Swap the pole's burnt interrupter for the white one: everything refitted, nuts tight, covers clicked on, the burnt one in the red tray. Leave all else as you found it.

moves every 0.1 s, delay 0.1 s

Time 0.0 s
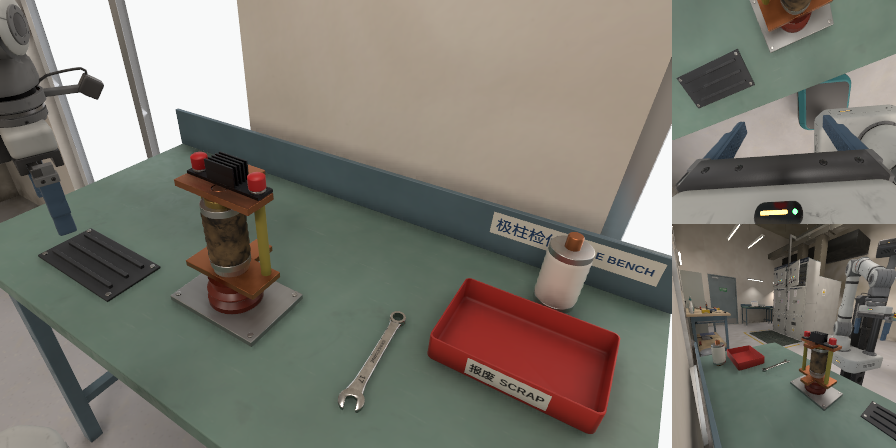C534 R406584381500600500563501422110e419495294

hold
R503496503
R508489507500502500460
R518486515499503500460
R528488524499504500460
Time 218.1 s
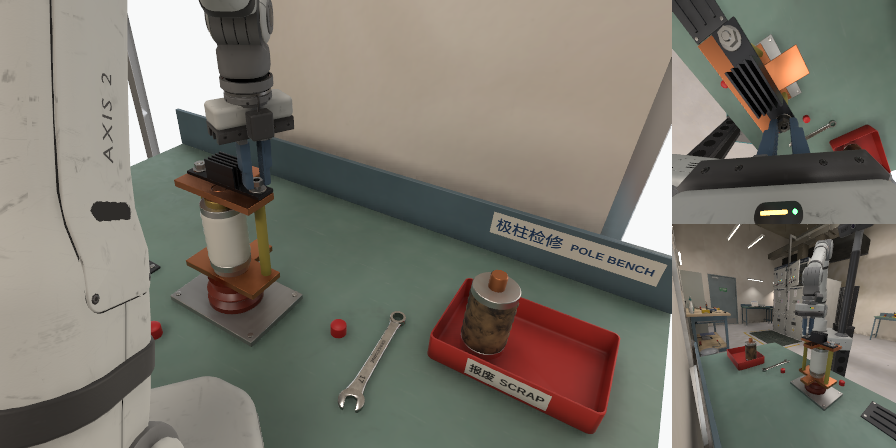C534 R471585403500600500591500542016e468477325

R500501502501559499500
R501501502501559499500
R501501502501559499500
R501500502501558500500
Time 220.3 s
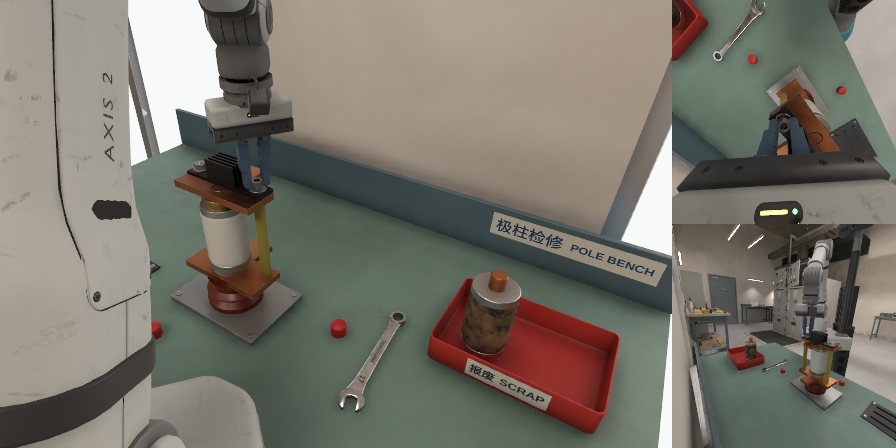C534 R471585403500600500409500459016e468477325

hold
R500501500500488500500
R500501500500466500500
R500501500500449500500
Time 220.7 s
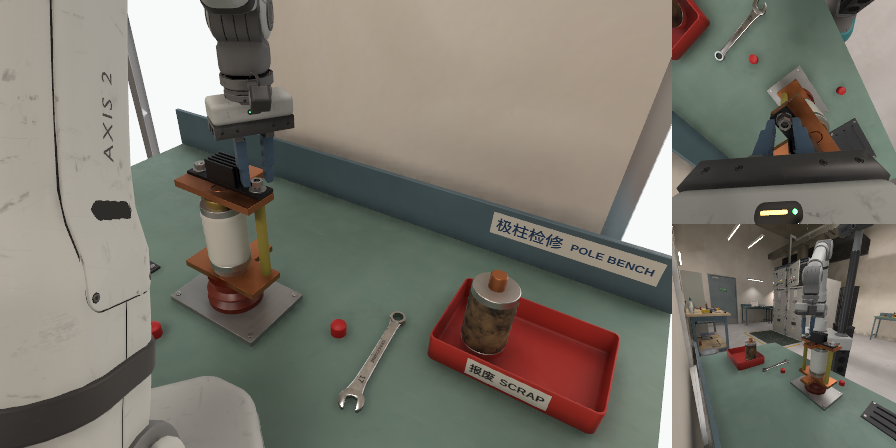C534 R471584403500600500411500455024e468477324

R500500500500443500500
R500500500500442500500
R500500500500442500500
R500500500500442500500
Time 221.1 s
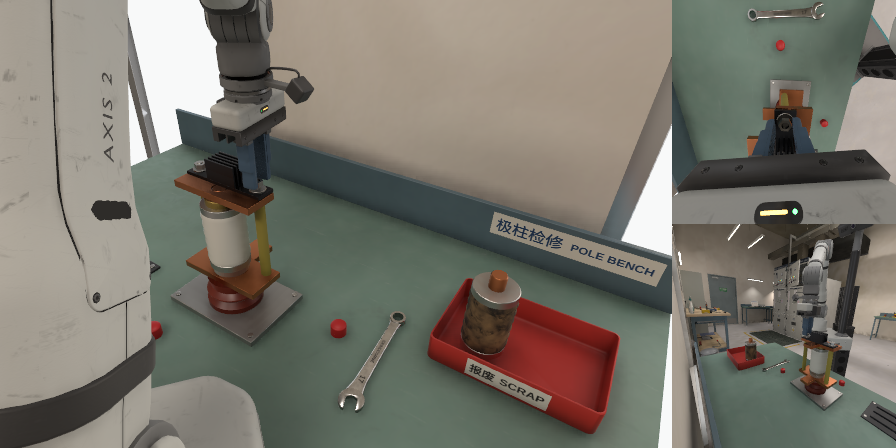C534 R471584403500600500465500406024e468477324

R500500500500442500500
R500500499499442500500
R500500499499442500500
R500500500499442500500
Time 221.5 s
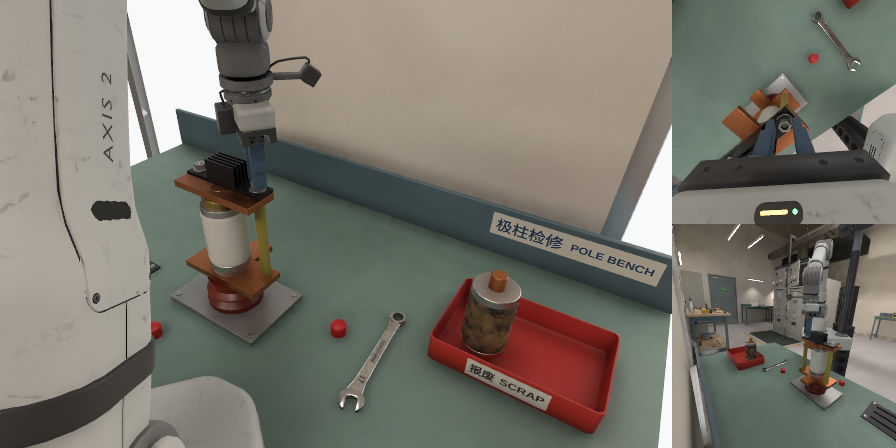C534 R471584403500600500543500410024e468477324

R500500500500442501500
R500500500500442501500
R500500500500442500500
R500500500500442500500
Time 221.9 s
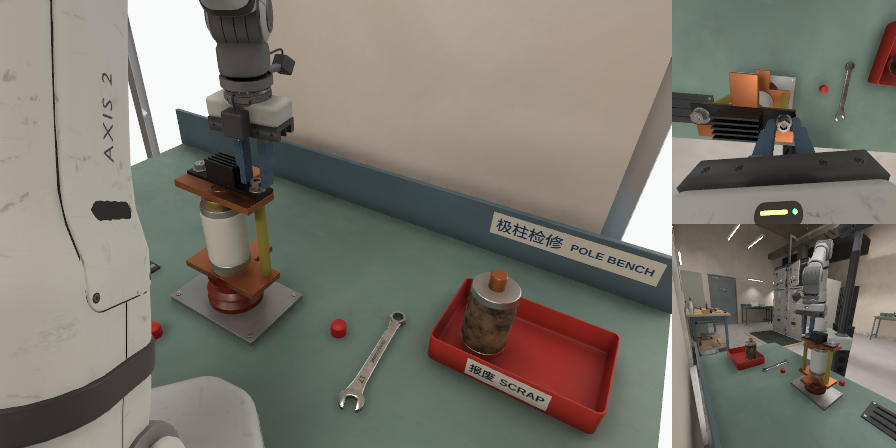C534 R471584403500600500595500468024e468477324

R500500500500442500500
R500500500500442500500
R500500500500442500500
R500500500499442500500
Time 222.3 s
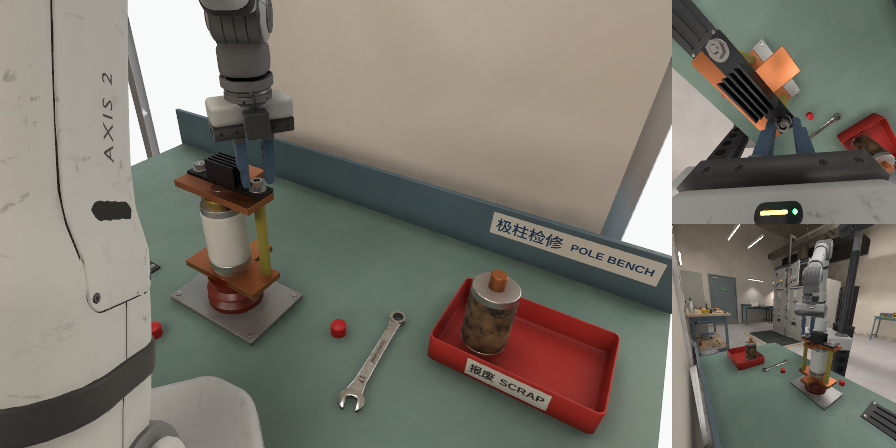C534 R471584403500600500588500547024e468477324

R500500500499442500500
R500500500500442500500
R500500500500442501500
R500500500500442501500
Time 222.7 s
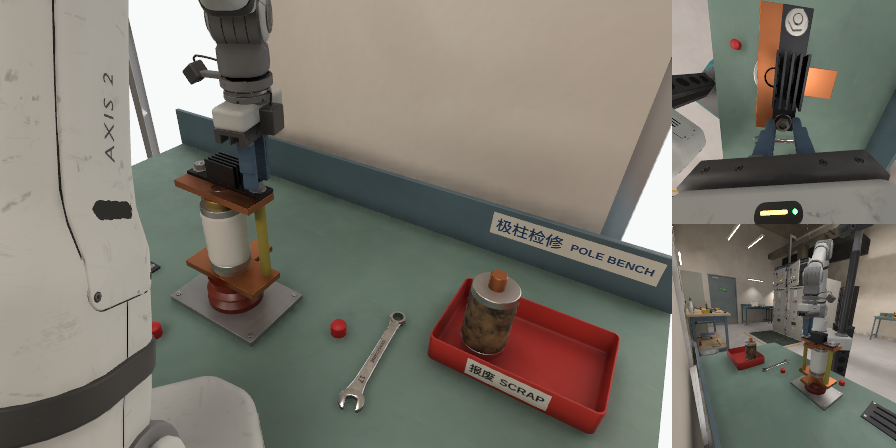C534 R471584404500600500528500596024e468477325

R500500500500442500500
R500500500500442500500
R500499499500442500500
R500500500500454500500
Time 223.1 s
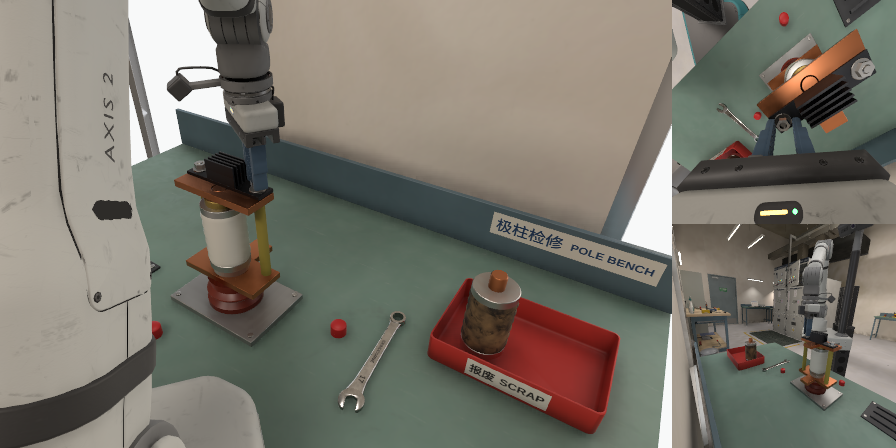C534 R471584403500600500450500586024e468477325

R500500500500476500500
R500500500500493500500
hold
R500500500500500500476
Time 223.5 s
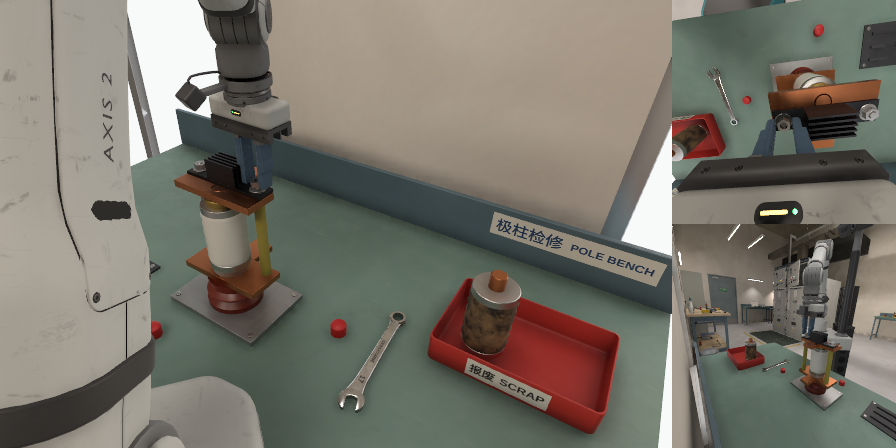C534 R471584403500600500419500559024e468477325

hold
hold
hold
R500500500500512500500
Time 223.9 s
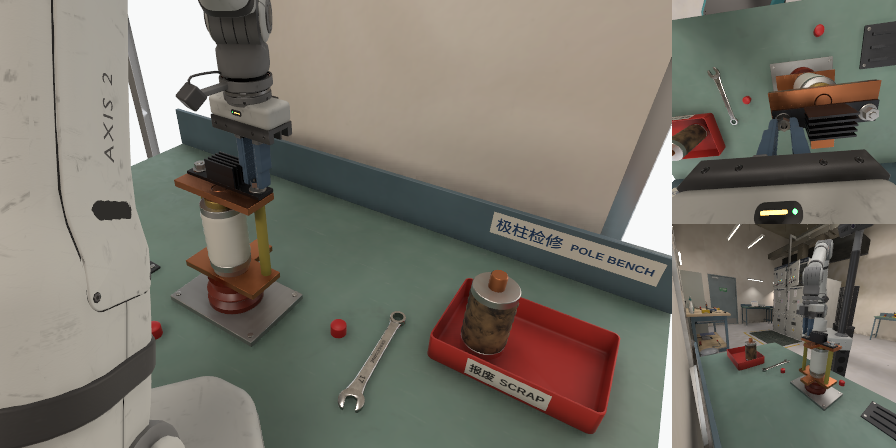C534 R471584403500600500419500558016e468477325

R500500500500534500500
R500500500500551500500
R500500500500557500500
R500500500500558500500
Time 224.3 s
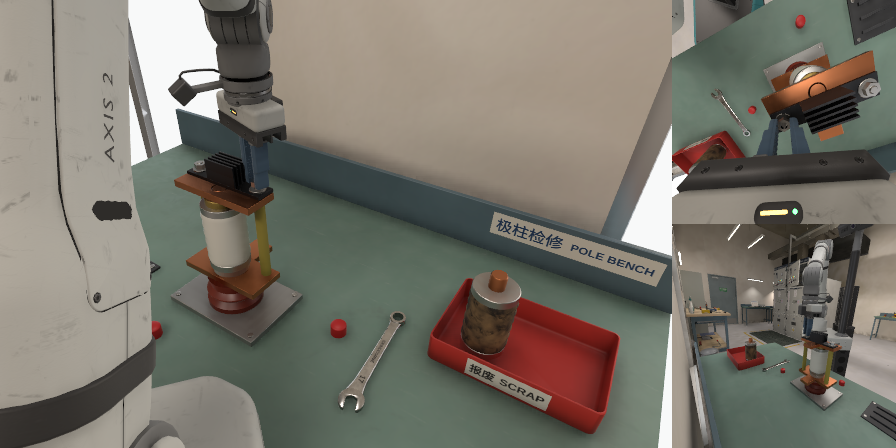C534 R471584403500600500447500585016e468477325

R500500501500558499500
R499500501500558499500
R499500501500558499500
R499500501501558500500
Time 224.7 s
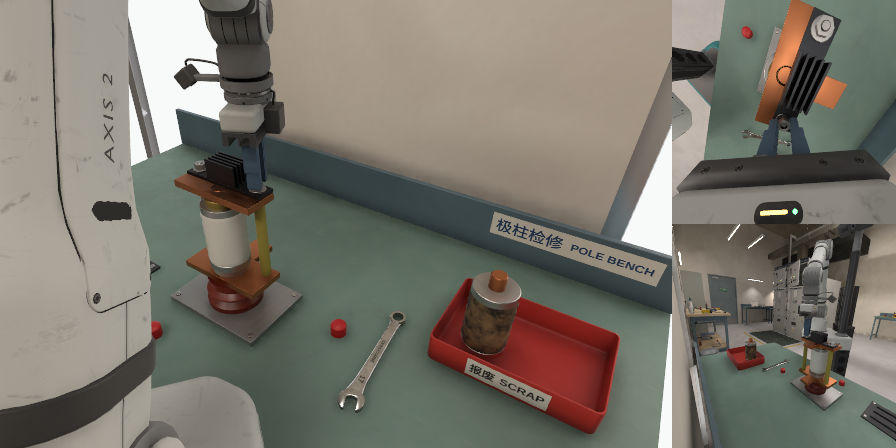C534 R471585403500600499525500597016e468477325

R500500501501558500500
R500500502501558500500
R500500502500558499500
R500500502500558499500
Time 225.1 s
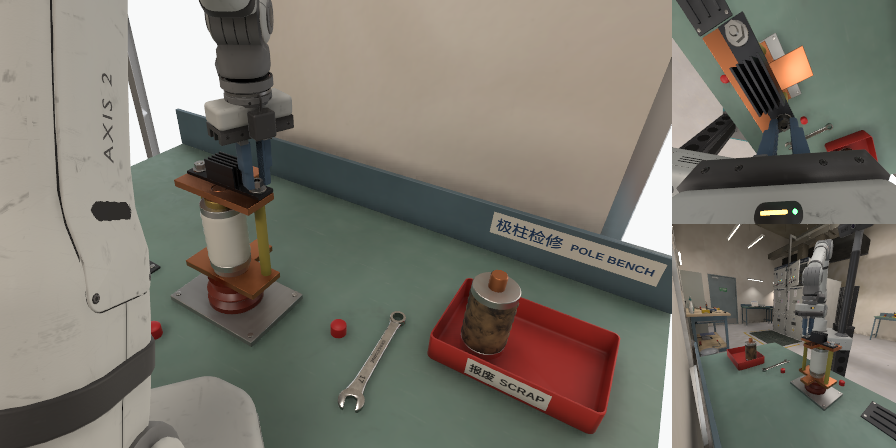C534 R471585403500600500587501549016e468477324

R500500502501558499500
R501500502501558499500
R501500502501558499500
R501500502501558499500
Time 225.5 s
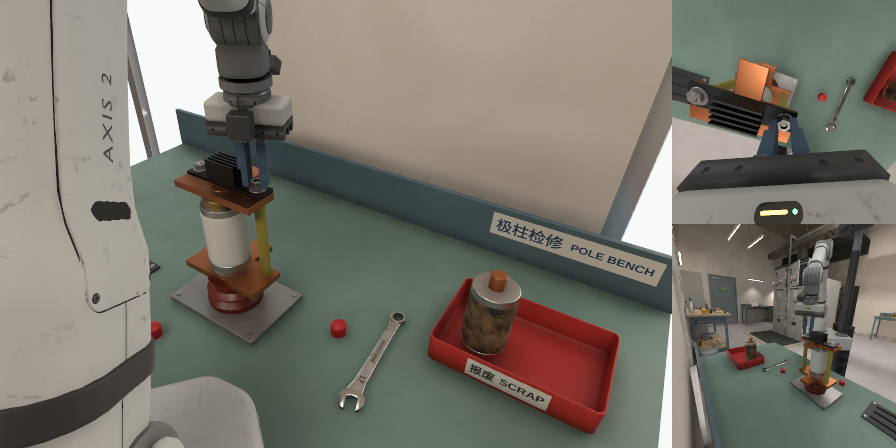C534 R471585403500600499596500471016e468477325

R501500502501558499500
R501500502501558499500
R502500502500558499500
R502500501500558499500
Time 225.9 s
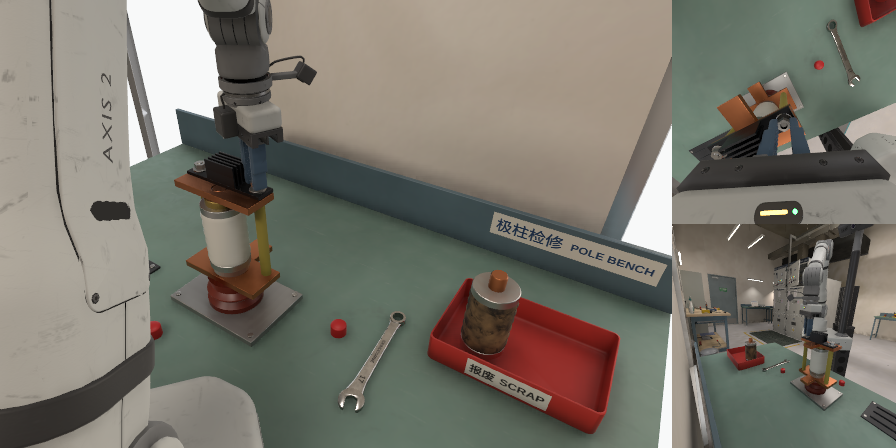C534 R471585403500600500546500411016e468477325

R502500501500558499500
R502500501501558499500
R502500501500558499500
R502500501500558499500
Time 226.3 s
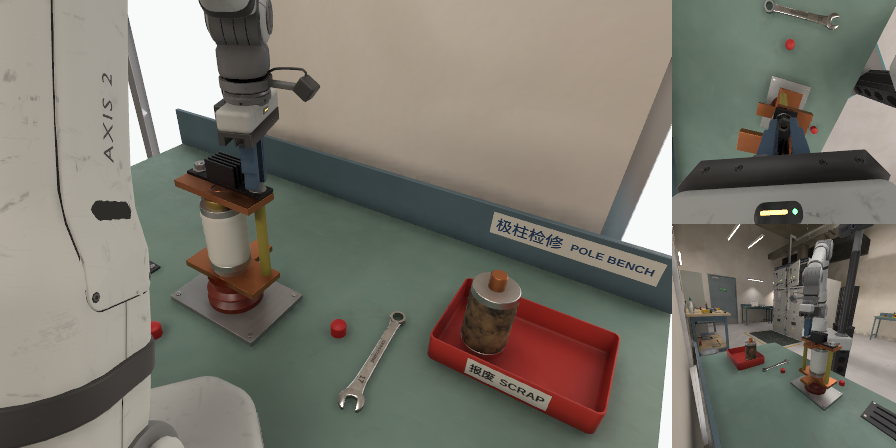C534 R471585403499600500467500405016e468477325

R502500500500558499500
R502500500500546499500
R501500500500525499500
hold
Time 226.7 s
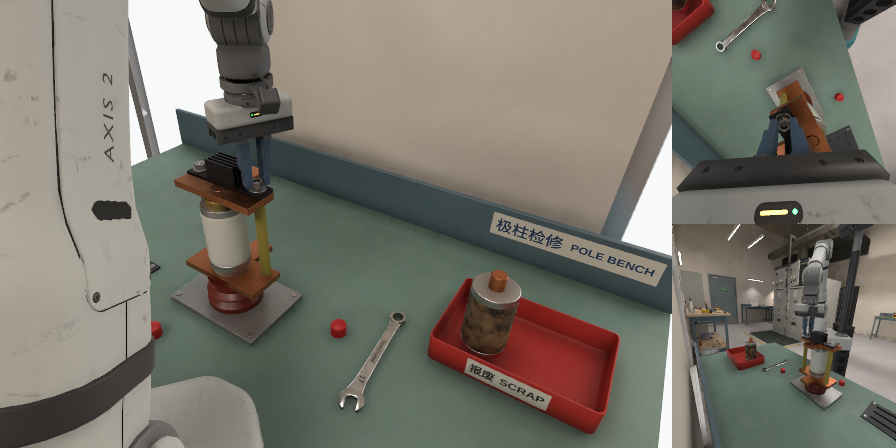C534 R471585403499600500411499454016e468477325

hold
hold
R501500500500499499510
R501500500500500499508
hold
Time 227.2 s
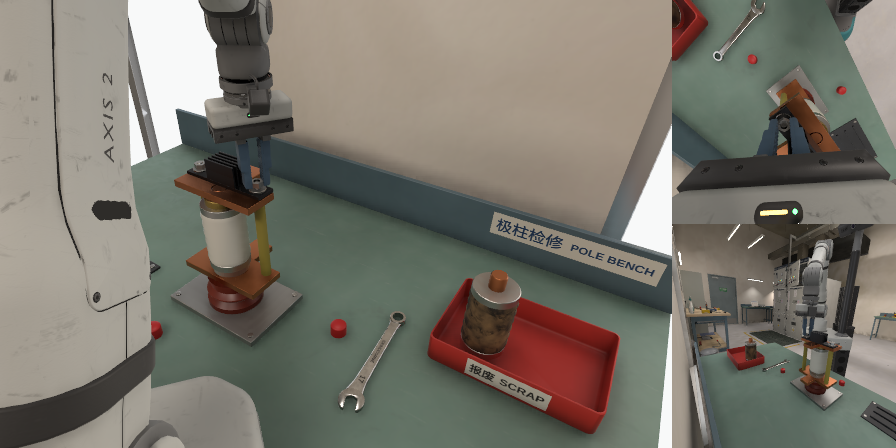C534 R471585403500600500409500459016e468477325

hold
hold
hold
R500499500500488500500
R500499500500466500500
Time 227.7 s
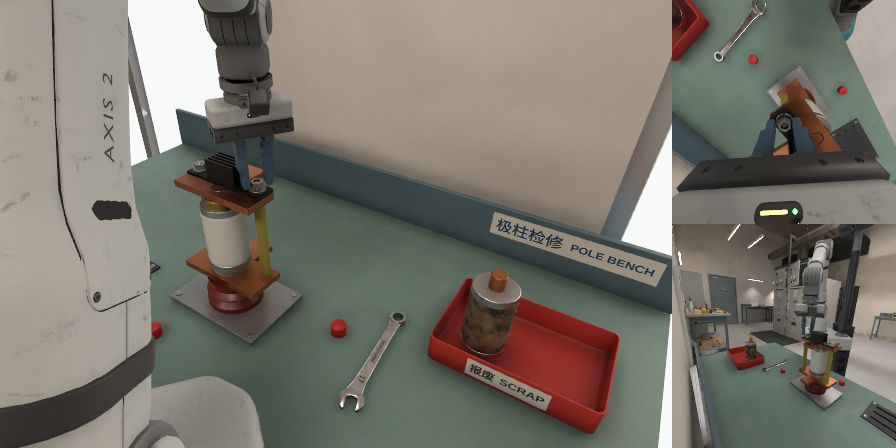C534 R471585403500600500408500460024e468477325

R500500500500449501500
R500500500500443501500
R500500500500442500500
R500500500500442500500
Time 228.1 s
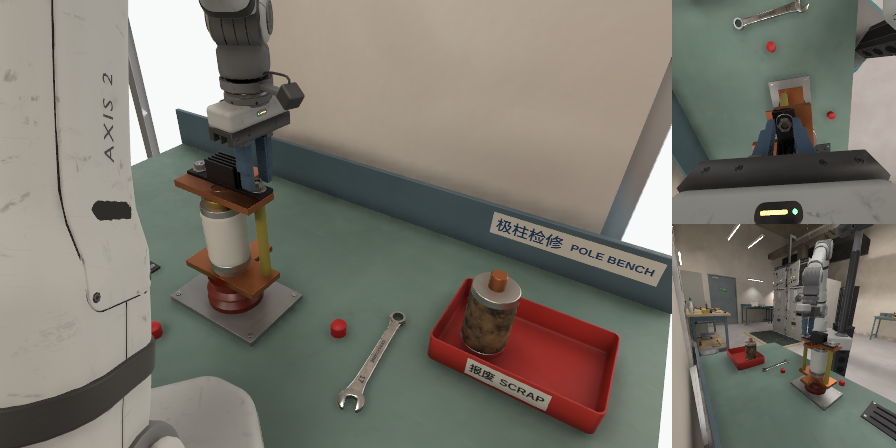C534 R471585404500600500446500416024e468477325

R500500499500442500500
R500500500499442500500
R500499500499442500500
R500500500500442500500
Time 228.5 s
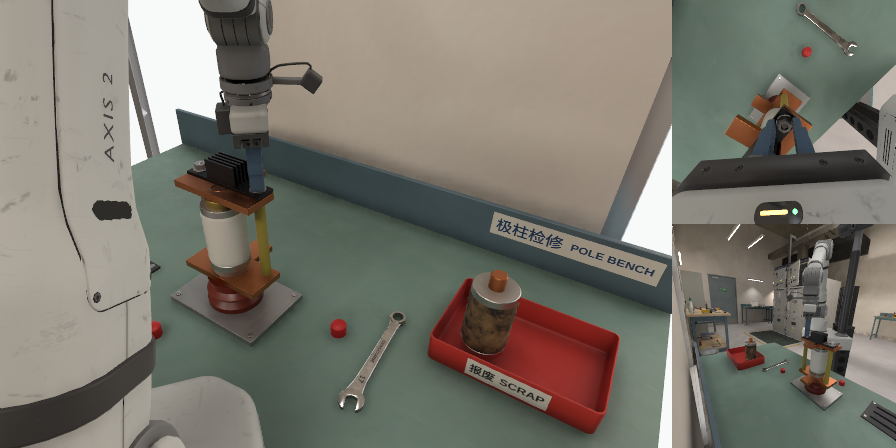C534 R471585403500600500524500403024e468477325

R500500500500442501500
R500500499500442501500
R500500500500442500500
R500500500500442500500
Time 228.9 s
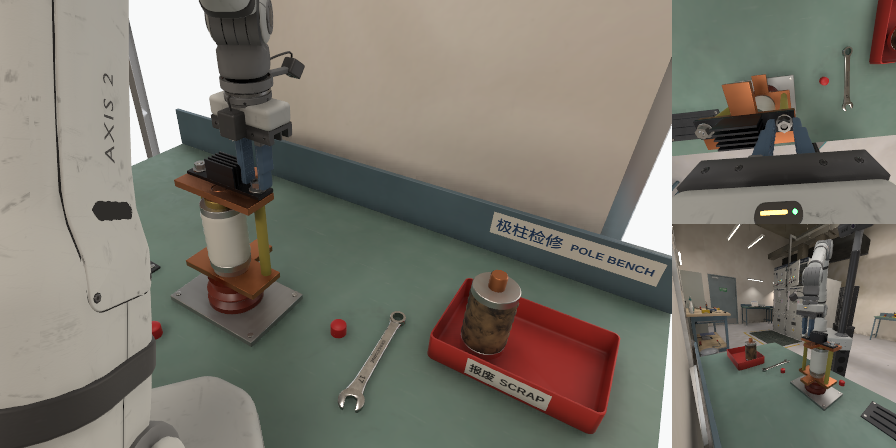C534 R471585403500600500587500450024e468477325

R500499500500442500500
R500500500500442500500
R500500500500442500500
R500500500499442500500
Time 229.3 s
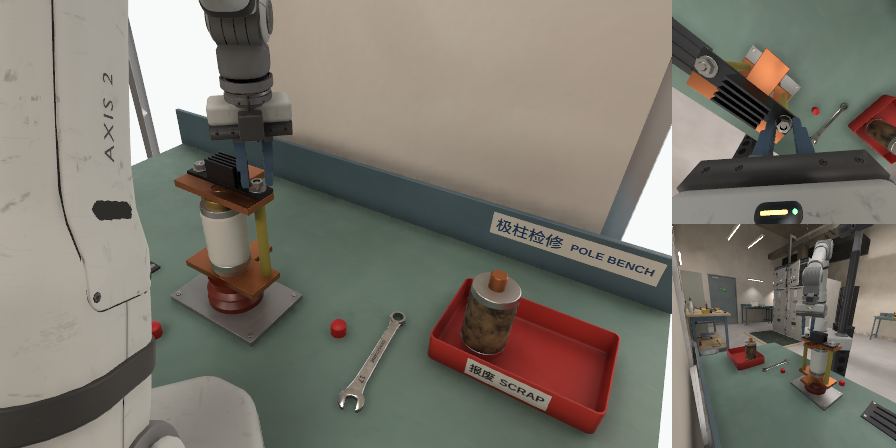C534 R471585404500600500596500528024e468477325

R500500500499442500500
R500500500500442500500
R500499500500442500500
R500499500500442500500
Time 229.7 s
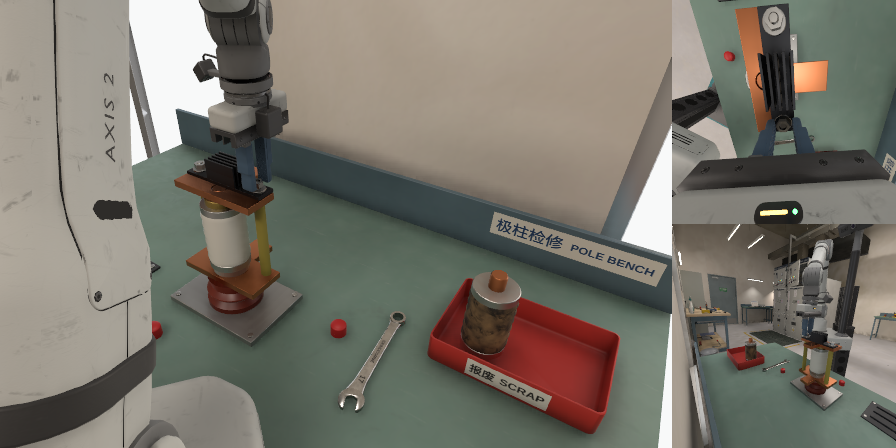C534 R471585403500600500546500589024e468477325

R500500500500442501500
R500500500500442501500
R500500500500442500500
R500500500500442500500
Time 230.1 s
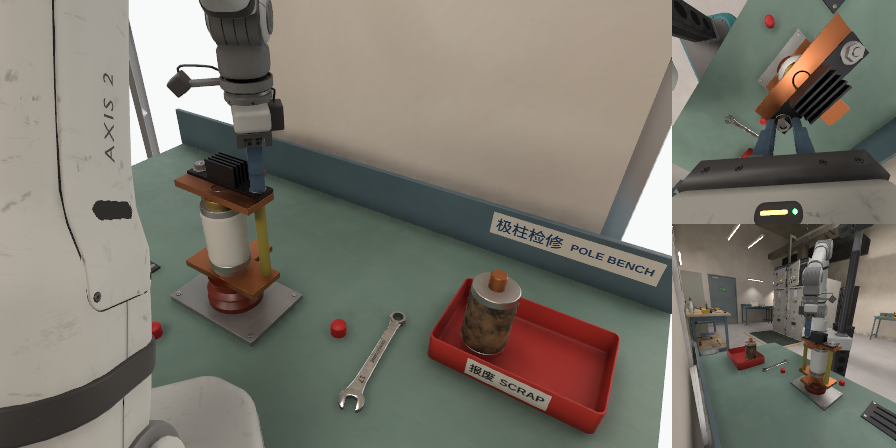C534 R471585403500600500468500595024e468477325

R500500500500454500500
R501500500500476500500
R500500500500493500500
hold
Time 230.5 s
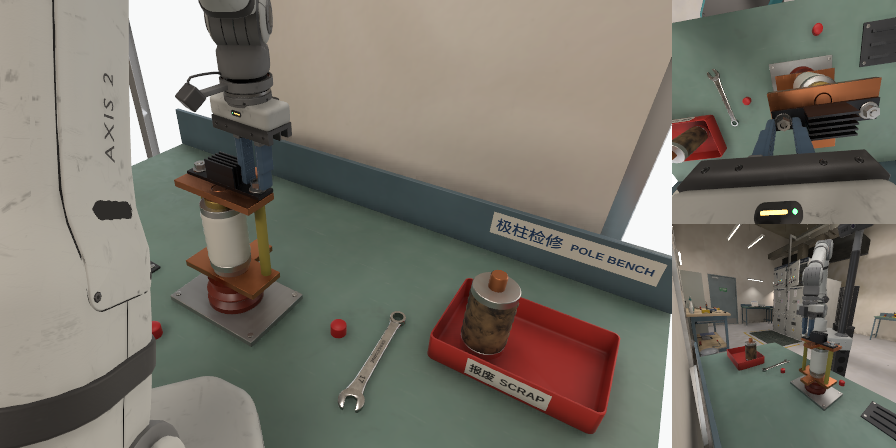C534 R471585404500600500420500559024e468477325

R500499500500500500476
hold
hold
hold
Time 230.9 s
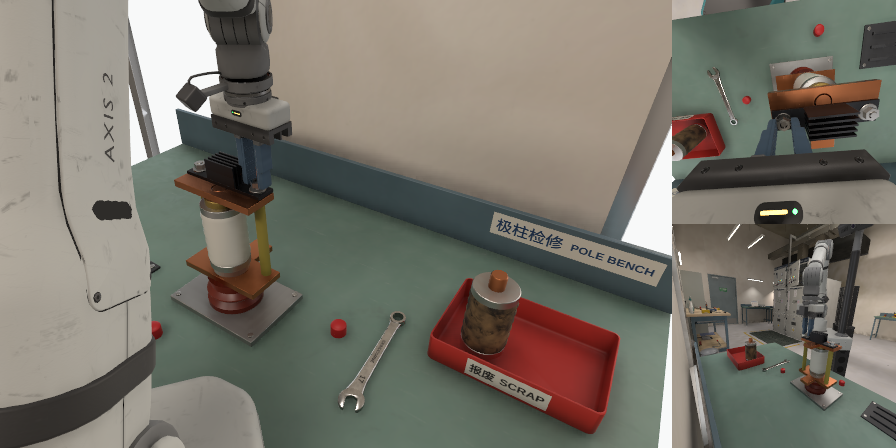C534 R471585403500600500419500559017e468477325

hold
hold
R500500500500512500500
R500500500500534500500
R500500500500551500500
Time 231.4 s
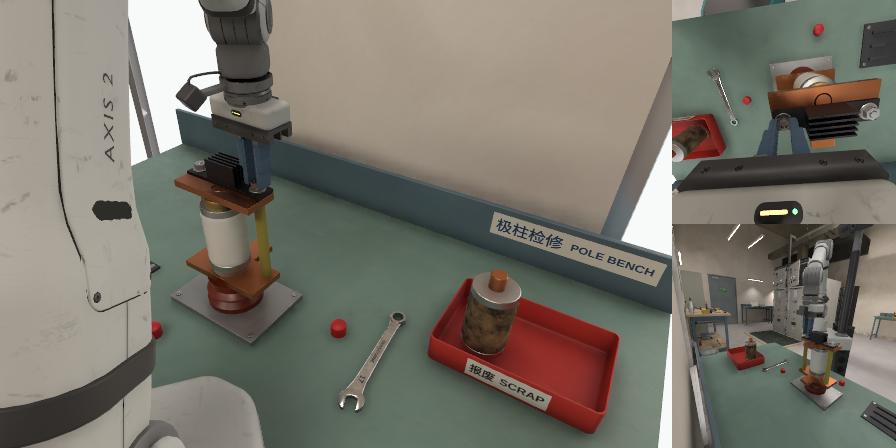C534 R471585403500600500422500563016e468477325

R499500500500557500500
R499500500500557500500
R499500500500558500500
R499500501500558499500
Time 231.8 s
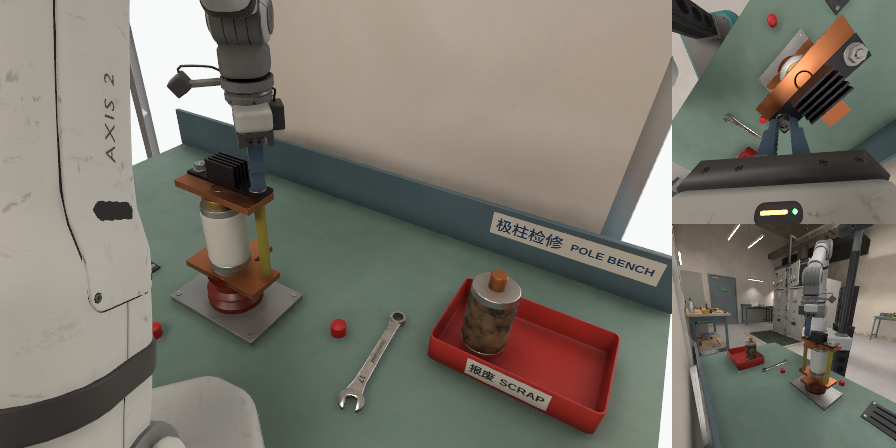C534 R471585403500600500485500599016e468477325

R499500501500558499500
R499500501501558499500
R499500502501558500500
R499500502501558500500
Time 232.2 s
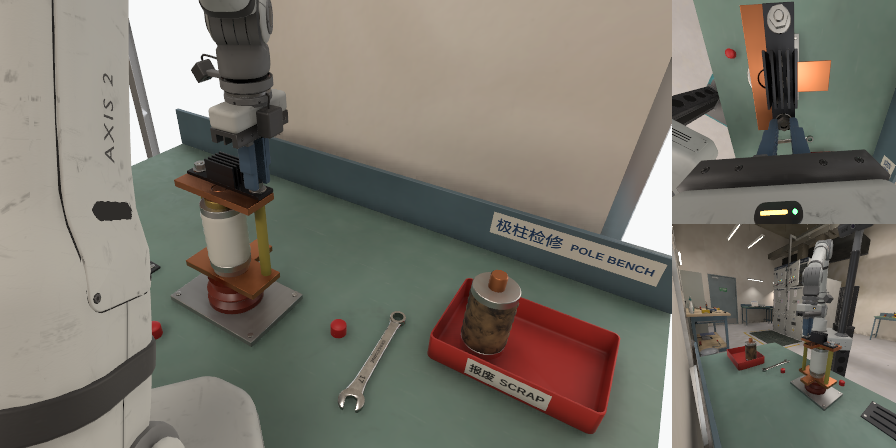C534 R471585403500600500561500579016e468477325

R500500502501558500500
R500500502501558500500
R500500502501558499500
R500500502501558499500
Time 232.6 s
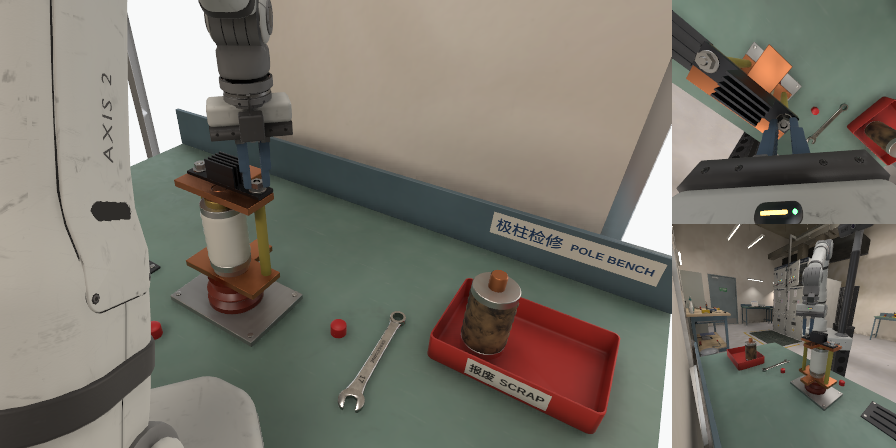C534 R471585403500600500599500511016e468477325

R501500502501558499500
R501500502501558500500
R501500502501558500500
R502500502500558499500
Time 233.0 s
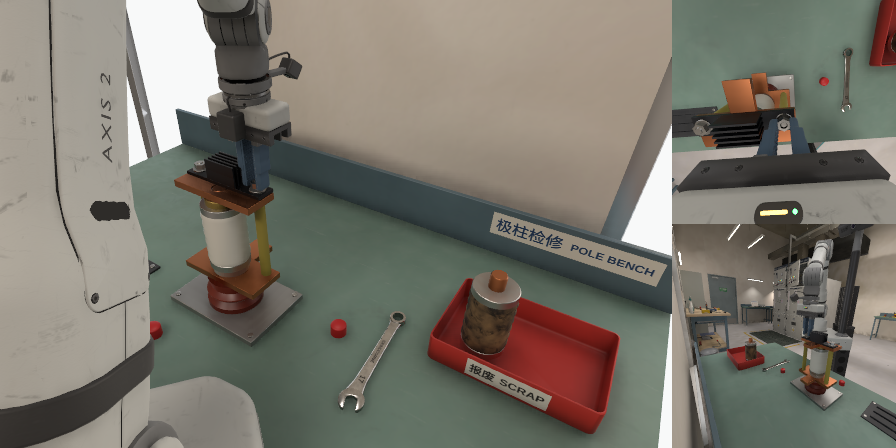C534 R471585403500600500577500436016e468477325

R502500502500558499500
R502500502501558499500
R502500501501558499500
R502500501500558499500
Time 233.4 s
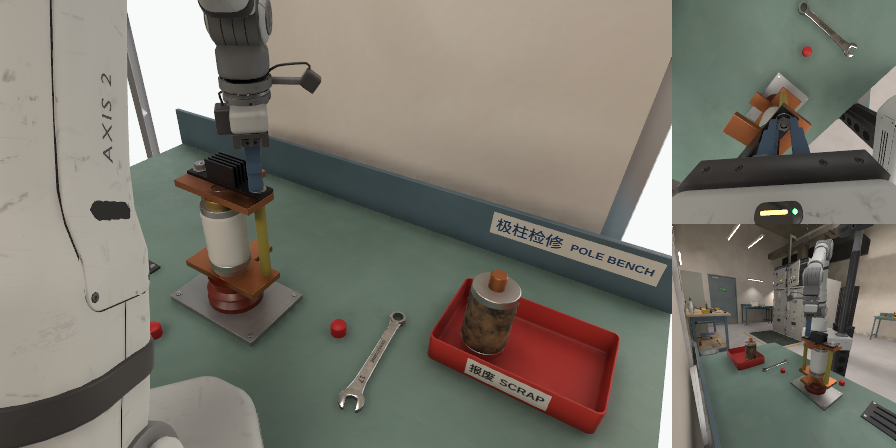C534 R471585403499600500507500400016e468477325

R502500501500558499500
R502500500500558499500
R502500500500558499500
R502500500500546499500
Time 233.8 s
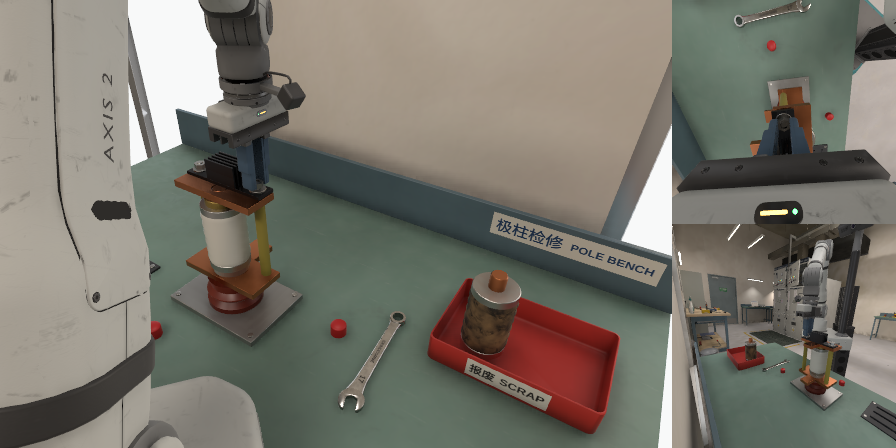C534 R471585403499600500433499426016e468477325

R502500500500525499500
hold
hold
hold
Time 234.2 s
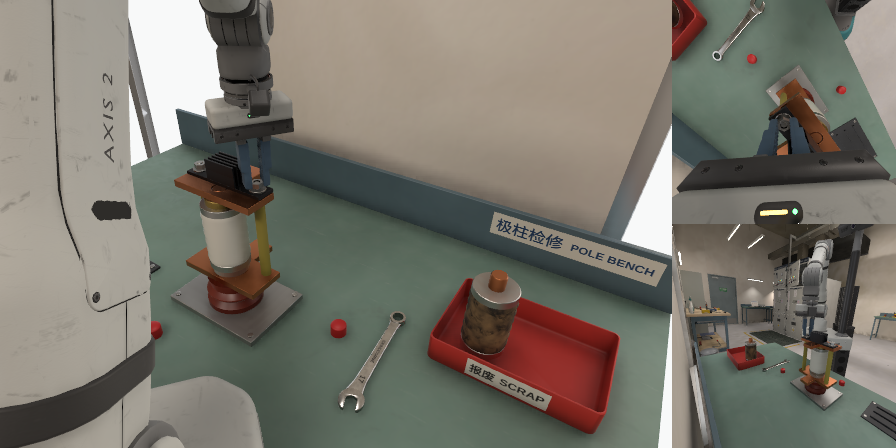C534 R471585404499600500408499460016e468477325

R501500500500499499510
R501500500500499499508
hold
hold
R500500499
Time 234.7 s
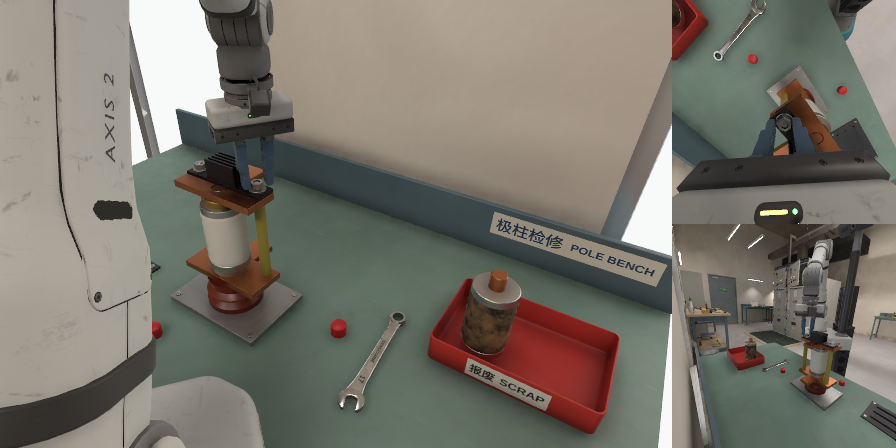C534 R471585404500600500409500459024e468477325

hold
R500500500500488500500
R500500500500467500500
R500500500500450500500
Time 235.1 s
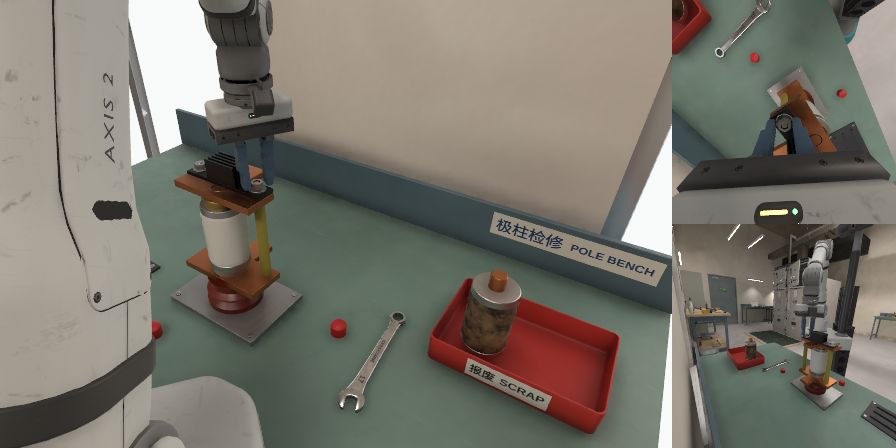C534 R471585403500600500414500450024e468477325

R500500500500443500500
R500500500500442500500
R500500500499442500500
R500499500499442500500
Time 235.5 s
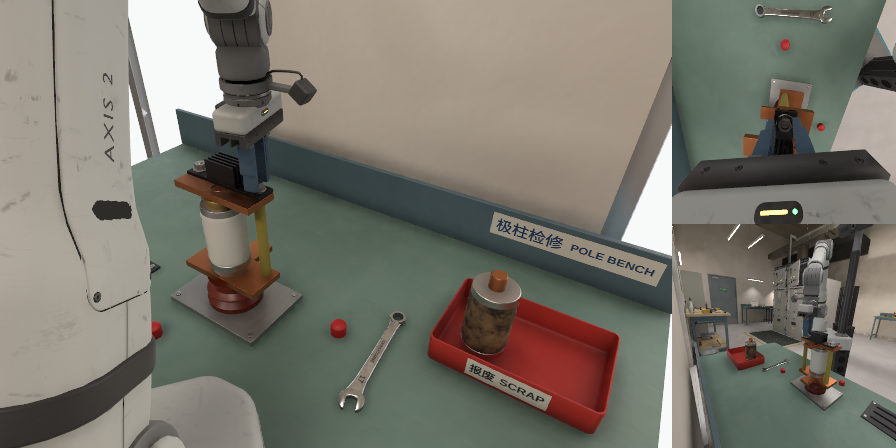C534 R471585404500600500474501403024e468477325

R500499500499442501500
R500500500500442501500
R501500500500442501500
R500500500500442500500
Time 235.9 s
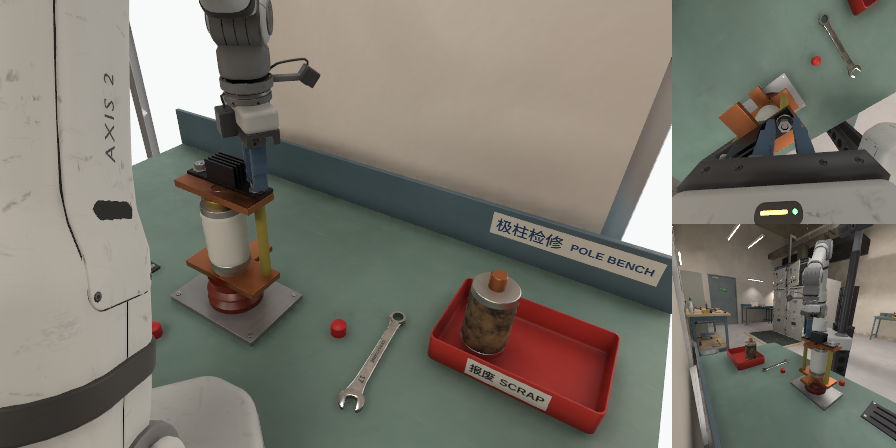C534 R471585404500600500552500414024e468477325

R500500500500442500500
R500500500500442500500
R500500499500442500500
R500500499500442500500
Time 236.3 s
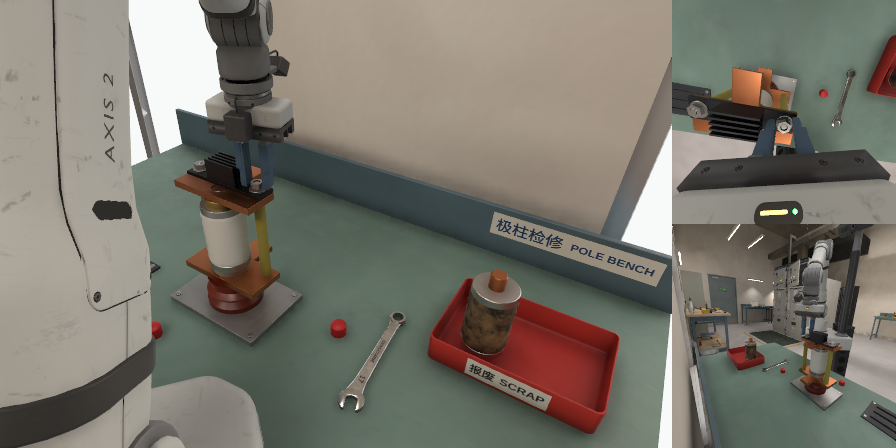C534 R471585404500600500598500478024e468477325

R500500500500442500500
R500499500499442500500
R500500500499442500500
R500500500500442500500
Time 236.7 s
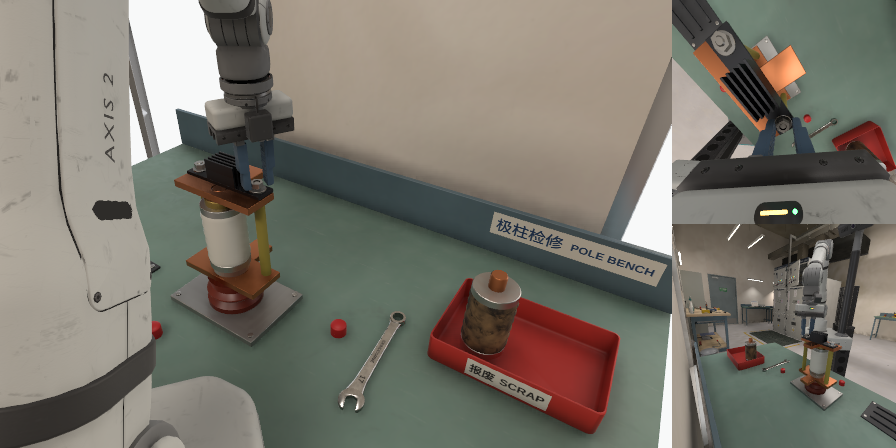C534 R471585403500600500584500555024e468477325

R500500500500442501500
R500499500500442501500
R500500500500442500500
R500500500500442500500
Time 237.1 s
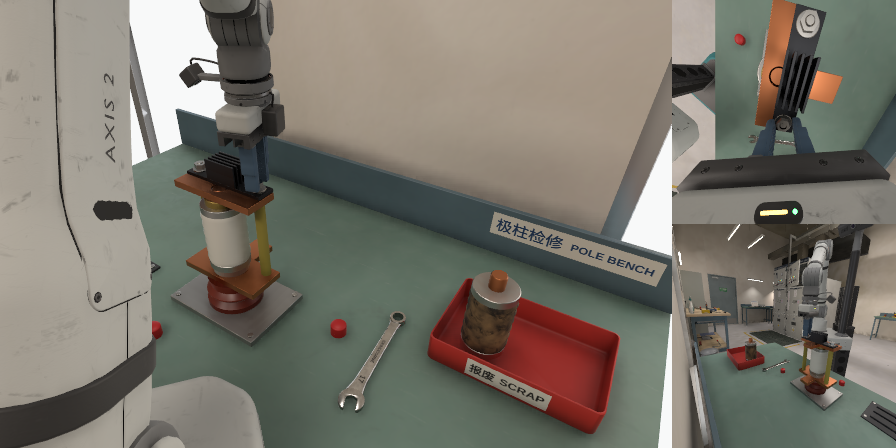C534 R471585403500600500518500598024e468477325

R500500500500442500500
R500500500500442500500
R500500500500442500500
R500499500500454500500
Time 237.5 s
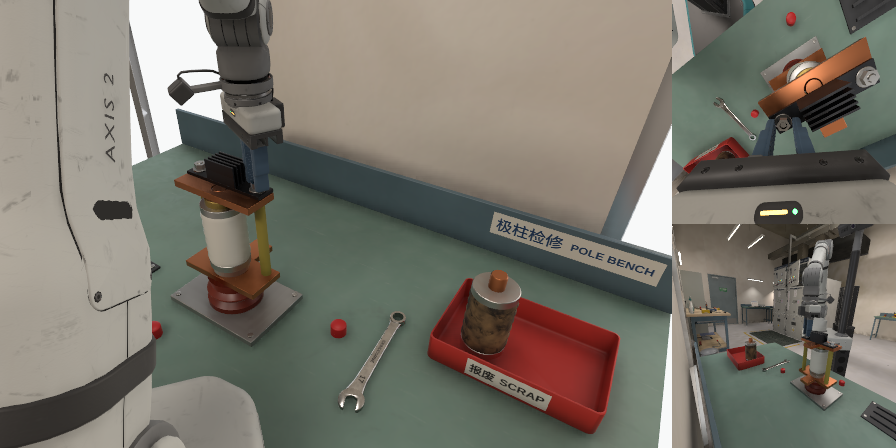C534 R471585403500600500442500581024e468477325

R500499500500475500500
hold
hold
R500500500500501500476
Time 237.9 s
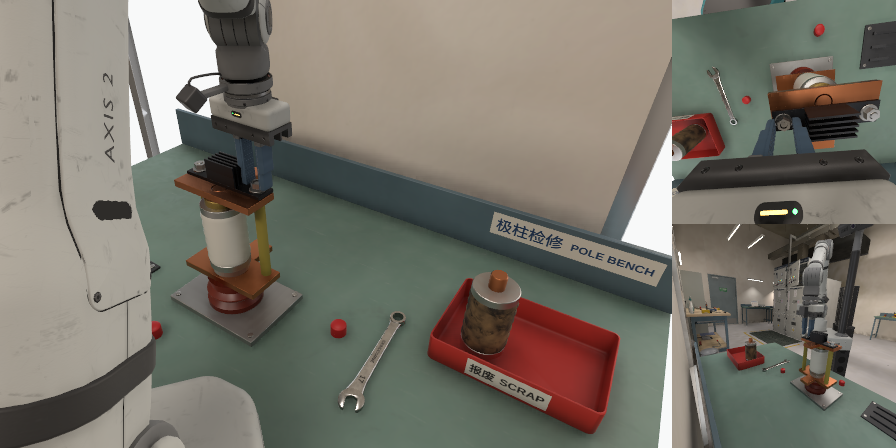C534 R471585403500600500419500558024e468477325

hold
hold
hold
R500500500500512500500
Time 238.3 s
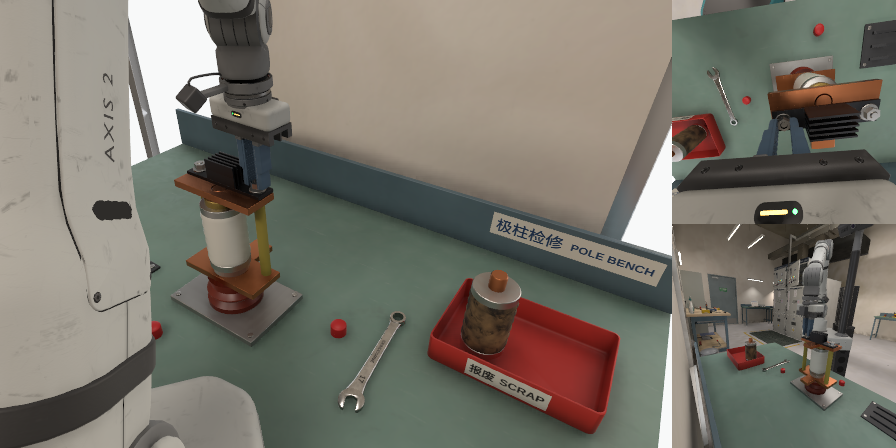C534 R471585403500600500419500559016e468477325

R500500500500533500500
R500500500500550500500
R500500500500557500500
R499500500500558500500
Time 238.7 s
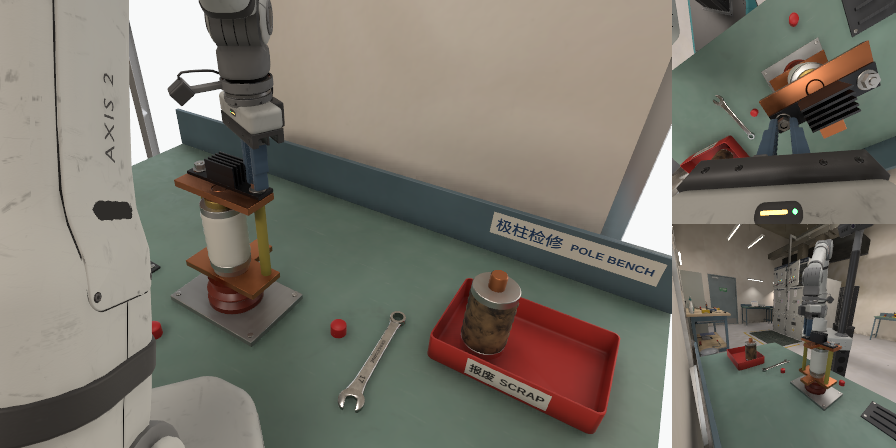C534 R471585403500600500456500590016e468477325

R499500500500558500500
R499500501500558500500
R499500501500558499500
R499500501500558499500
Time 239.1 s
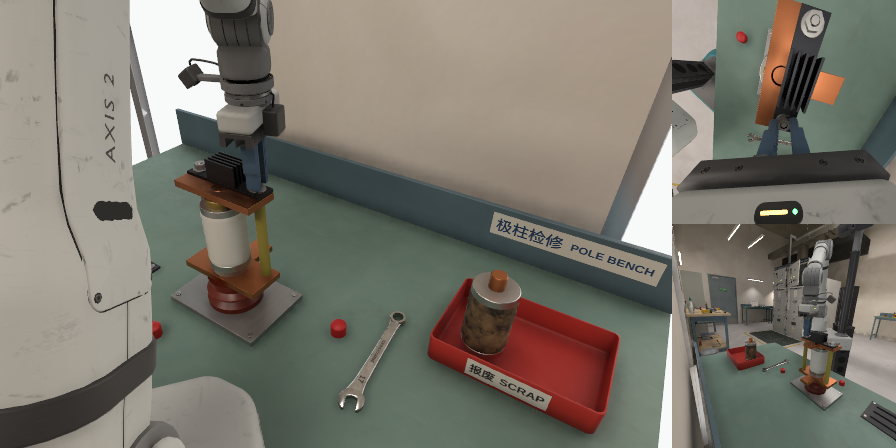C534 R471585403500600500534500594016e468477325

R499500502501558500500
R500500502501558500500
R500500502501558500500
R500500502501558499500
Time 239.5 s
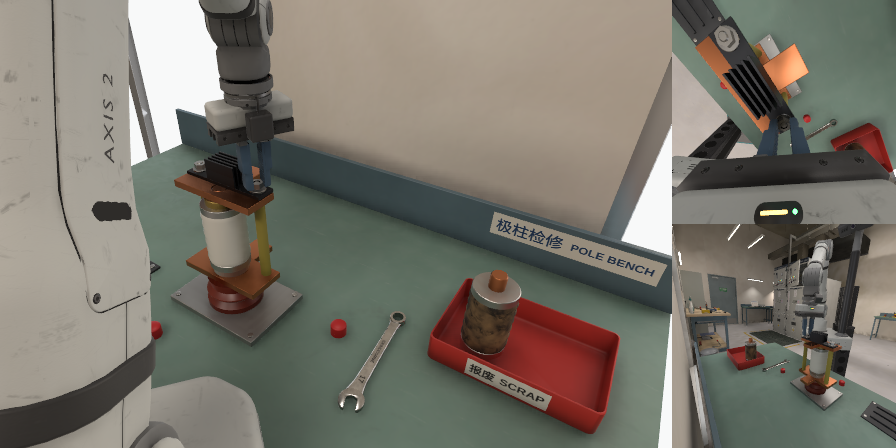C534 R471585403500600499591500540016e468477325

R500500502501558499500
R501500502501558499500
R501500502501558499500
R501500502501558499500
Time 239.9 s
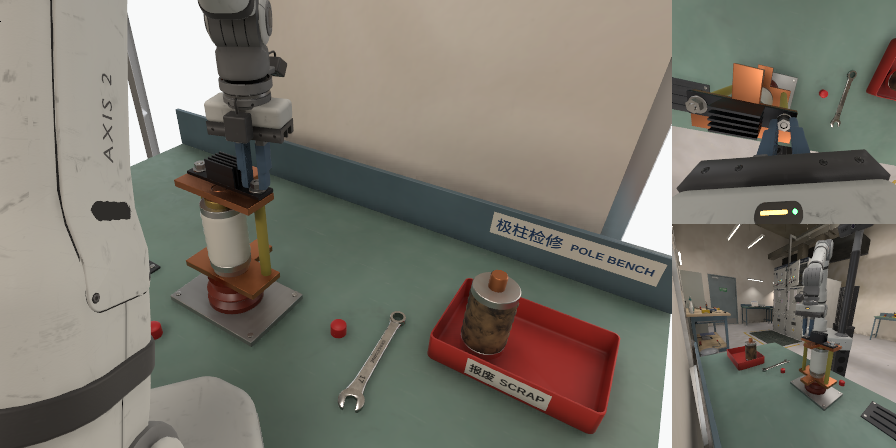C534 R471585403500600500592500462016e468477325

R501500502501558499500
R501500502500558499500
R502500502500558499500
R502500501501558499500
